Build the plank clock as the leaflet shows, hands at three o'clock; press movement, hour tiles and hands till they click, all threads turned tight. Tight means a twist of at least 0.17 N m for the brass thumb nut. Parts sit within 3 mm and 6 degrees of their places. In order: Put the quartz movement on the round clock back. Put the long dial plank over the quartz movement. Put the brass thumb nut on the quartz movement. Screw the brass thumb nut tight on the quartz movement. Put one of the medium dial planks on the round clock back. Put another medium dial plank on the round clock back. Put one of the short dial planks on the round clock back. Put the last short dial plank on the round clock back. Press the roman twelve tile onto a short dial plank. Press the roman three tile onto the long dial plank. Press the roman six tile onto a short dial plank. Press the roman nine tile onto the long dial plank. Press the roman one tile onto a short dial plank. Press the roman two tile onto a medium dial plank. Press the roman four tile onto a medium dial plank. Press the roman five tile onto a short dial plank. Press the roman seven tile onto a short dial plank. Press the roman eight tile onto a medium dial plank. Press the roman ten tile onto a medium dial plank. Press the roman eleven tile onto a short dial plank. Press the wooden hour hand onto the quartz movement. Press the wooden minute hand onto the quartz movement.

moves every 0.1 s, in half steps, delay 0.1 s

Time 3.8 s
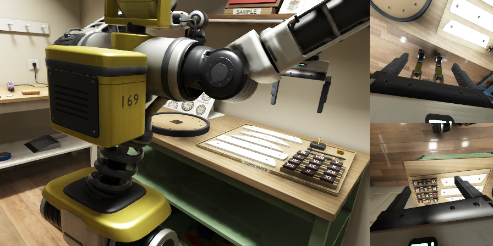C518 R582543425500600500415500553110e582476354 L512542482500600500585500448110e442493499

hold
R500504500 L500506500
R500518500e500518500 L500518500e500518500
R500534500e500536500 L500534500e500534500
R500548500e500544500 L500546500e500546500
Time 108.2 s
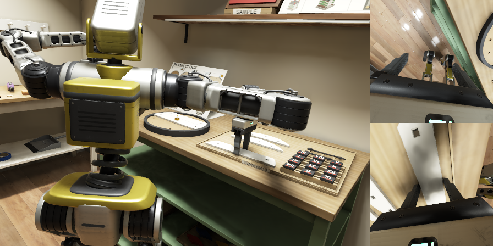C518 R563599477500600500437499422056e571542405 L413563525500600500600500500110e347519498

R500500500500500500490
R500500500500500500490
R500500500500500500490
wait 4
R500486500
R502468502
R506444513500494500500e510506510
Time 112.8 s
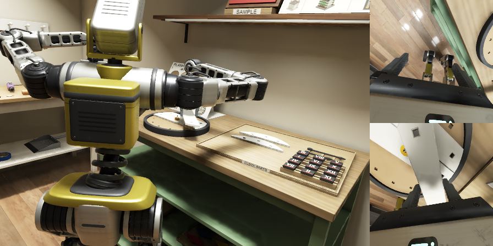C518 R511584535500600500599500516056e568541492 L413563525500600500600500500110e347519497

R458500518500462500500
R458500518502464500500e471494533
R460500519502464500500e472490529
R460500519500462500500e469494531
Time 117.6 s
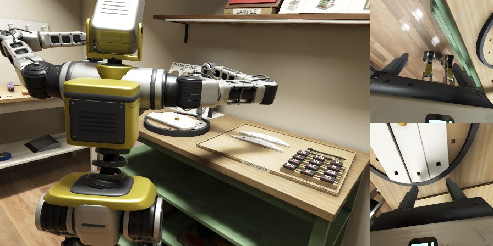C518 R541586535500600500566500575070e577542476 L413563525500600500600500500110e347519497

R612500481
R612500481500498500500
R610500479
R610500479500498500500
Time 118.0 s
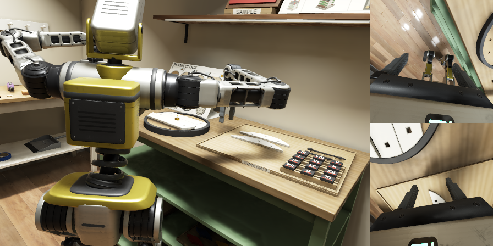C518 R562586531499600500565500576070e582541462 L413563525500600500600500500110e347519497

R610500481500496498500
R610500481
R608500481
R604502480500498500500
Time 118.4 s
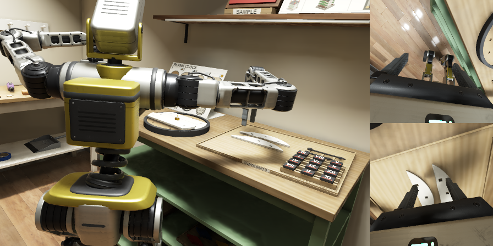C518 R585586527500600500564500577070e583541455 L413563525500600500600500500110e347519497

R587506484
R567510489
R538514493
R515516497
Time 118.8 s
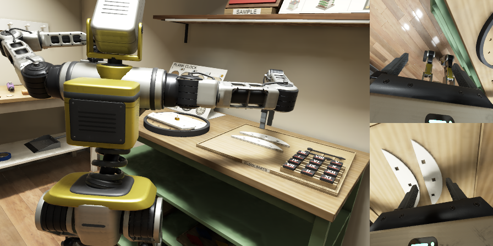C518 R600588524499600500563500578070e583541454 L413563525500600500600500500110e347519497

R504512499
hold
hold
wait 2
R500510500
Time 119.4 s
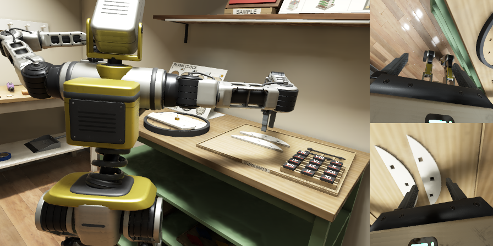C518 R600590524500600500563500578070e583541454 L413563525500600500600500500110e347519497

R500524500500498500500
R498536500
R498538500
R500532500
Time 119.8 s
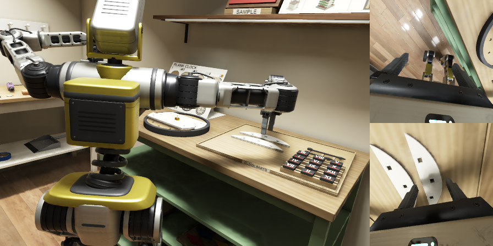C518 R600595524500600500562500578070e583542454 L413563525500600500600500500110e347519497

R500522500
R500510502
hold
R500500500
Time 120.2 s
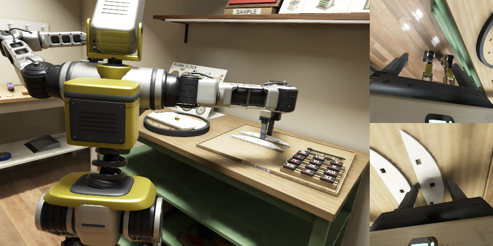C518 R600599524500600500562500578070e583542454 L413563525500600500600500500110e347519497

R500500500500500500460
R500500500500500500460
R500500500500500500460
R500500500500500500490
